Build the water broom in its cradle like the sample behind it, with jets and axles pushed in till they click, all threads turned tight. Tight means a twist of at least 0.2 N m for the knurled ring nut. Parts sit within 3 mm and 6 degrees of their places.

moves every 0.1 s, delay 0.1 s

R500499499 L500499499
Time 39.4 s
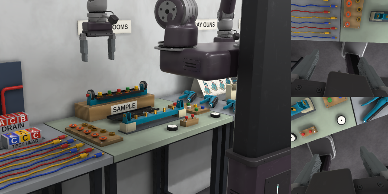C513 R587556663500600499583501556094e592439628 L456535564501600500583499556094e491424541

B503497502
B511488509
B522477517
B532468524
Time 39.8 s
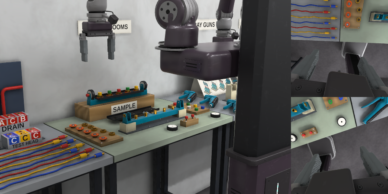C513 R585554668500600500581500558094e591439634 L456535565501600500581499559094e492424545

B539461529
L501500506 B542458531
B541459530
B536464527
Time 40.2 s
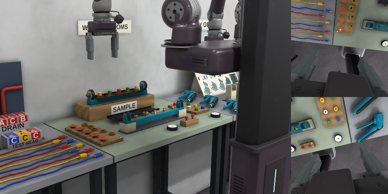C513 R578556695500600499576501565094e586439659 L458535582501600499576500565094e496424562

B528473521
B517483514
hold
hold
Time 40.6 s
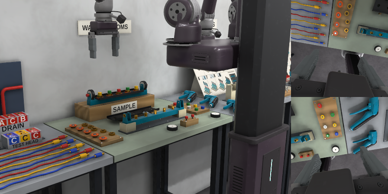C513 R573556707500600499573501569094e583438671 L458535588501600499573500569094e497424569

hold
hold
hold
hold
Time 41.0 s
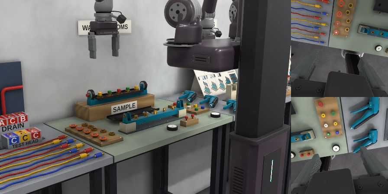C513 R573555705500600499573501568094e583439671 L458535587501600500573499568094e497424570

R501500501
hold
hold
hold
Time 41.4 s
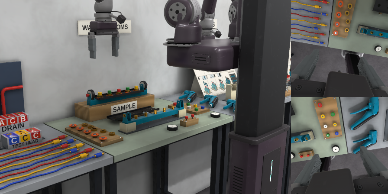C513 R573555706500600499573501568094e583439671 L458535587501600500573499568094e497424570

L502504506500504500488
L505510516500508500500
L508518527500513500500
L511523534500518500500
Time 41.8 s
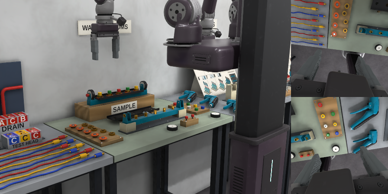C513 R573555706500600499573501568094e583439671 L460540593501600499580500560082e495427574

L513527540501521500500
L514528542501522500500
L514529543501523500500
L514529543501523500500
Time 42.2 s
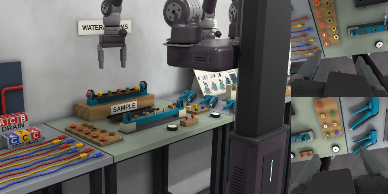C513 R573555706500600499573501568094e583439671 L465551611501600499594500533082e491435588

L514530544502523500500
L514529544502523500500
L513529544502523500500
L513529544501523501500
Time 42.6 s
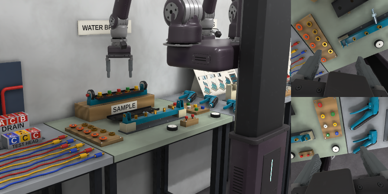C513 R573556706500600499573501568094e583439671 L470564629501600499600499500082e491446603

L513530544501523501500
L513529544501523500500
L513529543501523500500
L513529543502523500500
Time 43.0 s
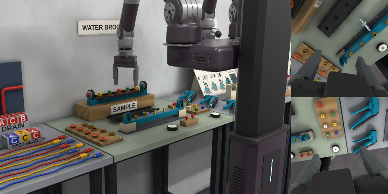C513 R573556706500600499573501568094e583439671 L476577648500600498595499468082e494461616

L513529543502523500500
L513530543501523500500
L512531541501523500500
L510533537502522501500
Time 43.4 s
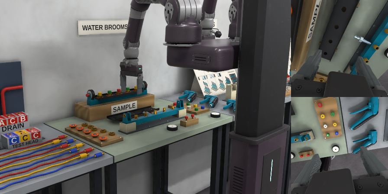C513 R573556706500600499573501568094e583439671 L481589666501600498579499439082e498479626

L507534527502516501500
L505533517501508500500
L502528508501503500500
L501521503
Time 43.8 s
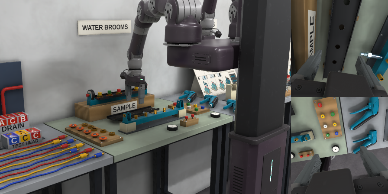C513 R573556706500600499573501568094e583439671 L484603675500600499569499427082e500496630

L500511500
L500503499
hold
hold
hold
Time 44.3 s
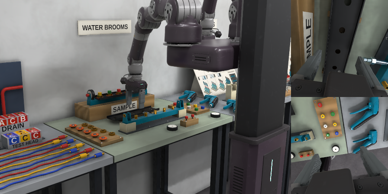C513 R573556706500600499573501568094e583439671 L484606675500600500568500427082e501499630

hold
L499498498
hold
L500498498
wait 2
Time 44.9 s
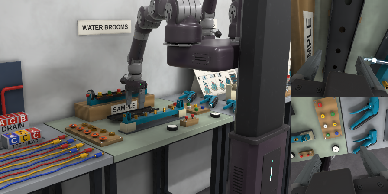C513 R573556706500600499573501568094e583439671 L483606675500600500568500427082e500499629

L499505499
L498512500
L497516500
L498517500
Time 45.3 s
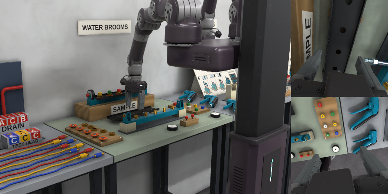C513 R573556706500600499573501568094e583439671 L483609675500600500568500427082e500504629

L499515499
L500512498
L500506498
hold
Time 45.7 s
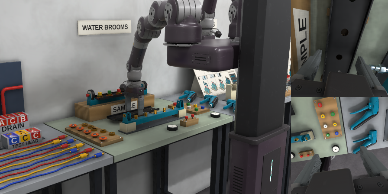C513 R573556706500600499573501568094e583439671 L483615675500600499568499427082e500510628

L500499499
L500499499501500500460
L500499499501500500460
L500499499500500500460
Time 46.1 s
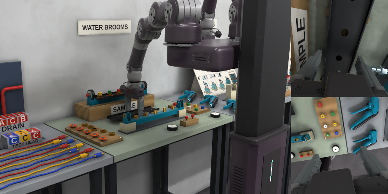C513 R573556706500600499573501568094e583439671 L483616675500600500568500427065e500510628

L500499498500500500490
L500499499500500500490
L500499499500500500490
hold
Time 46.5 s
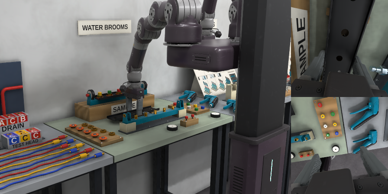C513 R573556706500600499573501568094e583439671 L483616675500600500568500427065e500511628

hold
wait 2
L500491498
L501481497
L507471492
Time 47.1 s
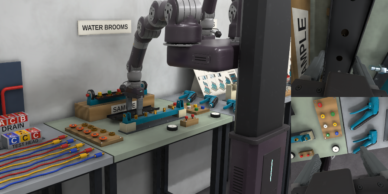C513 R573556706500600499573501568094e583439671 L483612675500600500568500427065e500506629

L515467483
L524473472
L532481463
L535487460
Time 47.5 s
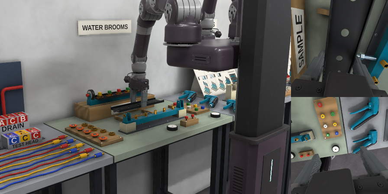C513 R573556706500600499573501568094e583439671 L492602665499600501569501427065e504486629

L535488460
L533491462
L530494465
L520503476
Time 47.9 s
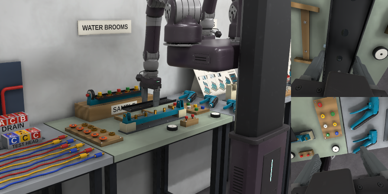C513 R573556706500600499573501568094e583439671 L505598650499600500569501427065e511476627

L510510487
L503509495
hold
hold
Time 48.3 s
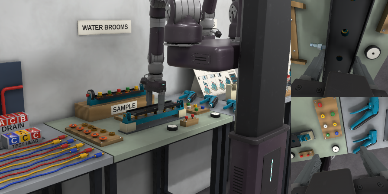C513 R573556706500600499573501568094e583439671 L507602647500600500569500427065e512478627

L501499498
hold
L501501499
L502502500
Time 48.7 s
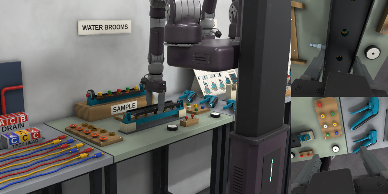C513 R573556706500600499573501568094e583439671 L508602647500600500569500427065e512478627

L502504500
L501504500
L500504499501501500500
L500504499
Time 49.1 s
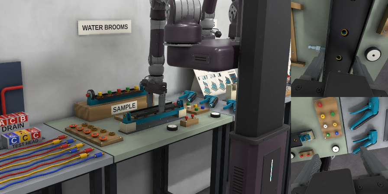C513 R573556706500600499573501568094e583439671 L508604648500600500568500427065e513480628

L500505498
L500505497
L500504498
L500504498
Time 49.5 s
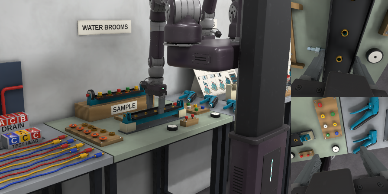C513 R573556706500600499573501568094e583439671 L508606648500600501568501427065e512482628

L500504498
L500504498
hold
L501501499
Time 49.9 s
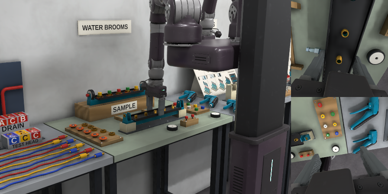C513 R573556706500600499573501568094e583439671 L508608648499600500568501427065e512484628

hold
hold
L500499499500500500500
hold
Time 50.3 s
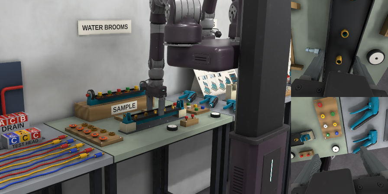C513 R573556706500600499573501568094e583439671 L508608648500600500568500427065e512484629

hold
hold
L500499499500500500512
hold
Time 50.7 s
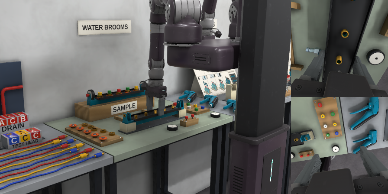C513 R573556706500600499573501568094e583439671 L508608648500600500568500427065e512484629

hold
hold
hold
L500492499
L499483498500500500468
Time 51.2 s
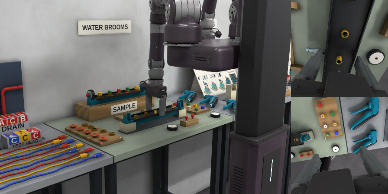C513 R573556706500600499573501568094e583439671 L508607648500600500568500427077e512483628

L487478495500494500500
L471478491501486500500
L454486489501478500500
L447496484500474499500
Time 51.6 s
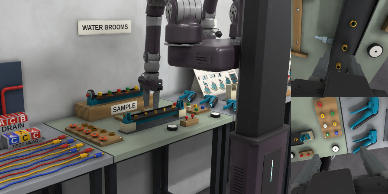C513 R573556706500600499573501568094e583439671 L498599645500600501580501440045e504476624

L445501482500472500500
L445501481500472500500
L445501481500472501500
L444502481499472501500
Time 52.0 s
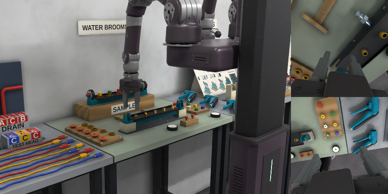C513 R573556706500600499573501568094e583439671 L475599638501600501597500476045e488477617

L443503481499472501500
L443503482500471500500
L444503482500471500500
L443502482500472501500
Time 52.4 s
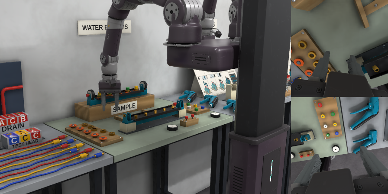C513 R573556706500600499573501568094e583439671 L451601631501600500599499517045e474482608

L444502482500472501500
L444502481500471501500
L446503482500472501500
L450504484500474501500
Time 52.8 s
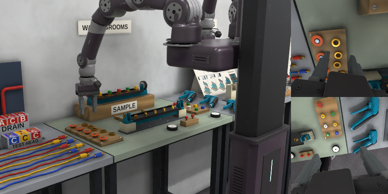C513 R573555706500600499573501568094e583439671 L428601624501600501584499554045e464490599

L464508488500481501500
L480513493500490501500
L493511497
L498504498500499501500
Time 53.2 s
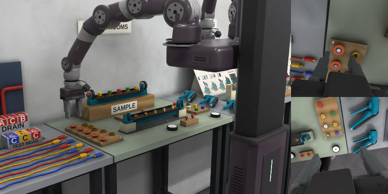C513 R573555706500600499573501568094e583439671 L418606621500600500573499568045e460500595

L501500499
hold
hold
hold
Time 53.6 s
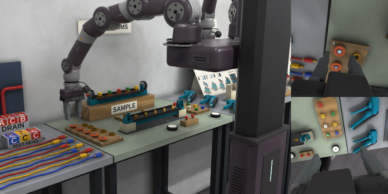C513 R573555706500600499573501568094e583439671 L418606621500600500573500568045e460500595

hold
L501499500
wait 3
L500505499
L500510499
L500514499
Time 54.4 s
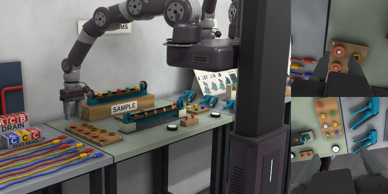C513 R573555706500600499573501568094e583439671 L418608621500600500573500568045e460503595

L500514500
L501513500
L501510499
L501506499
